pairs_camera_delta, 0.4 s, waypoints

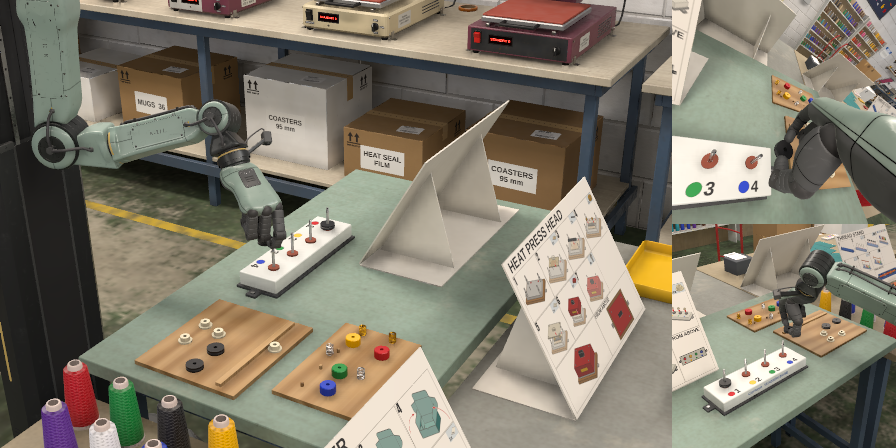R -142 40 1953, 1 90 43, 54 36 -76, 15, tips 23 33 129, 23 79 130, 8 54 75, -14 51 68. Base. Camera 988, -2 -90 -43

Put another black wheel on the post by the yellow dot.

position x=+52 y=-43 z=+77 rotation rx=-0.2 ry=-23.1 rz=-11.5 grip=-15 thumb thumb_x=+0 thumb_y=+3 thumb_z=-2 index index_x=+0 index_y=-4 index_z=-2 middle middle_x=+0 middle_y=+0 middle_z=+1 ring ring_x=+0 ring_y=-1 ring_z=+0 | base forward=+0 left=+0 turn_left=+0.0
